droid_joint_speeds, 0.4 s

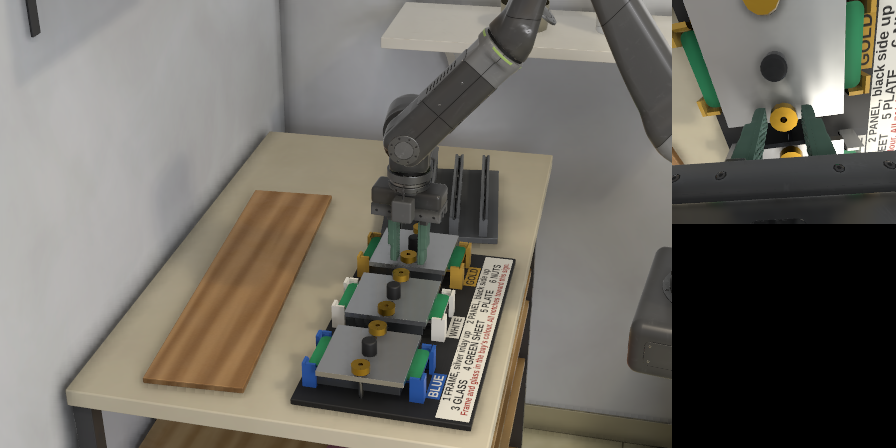R joints -14 44 94 0 42 -79, 533 52 69, 0 0 -100, -100 -6 0, 34. Torso joints 469. Base. Camera 17 1526 948, 35 -81 -47, -92 -39 -2

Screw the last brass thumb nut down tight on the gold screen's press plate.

[0.00, 0.01, -0.01, 0.01, 0.02, -2.08, 0.69, 0.000, 0.000, 0.000, 0.000]
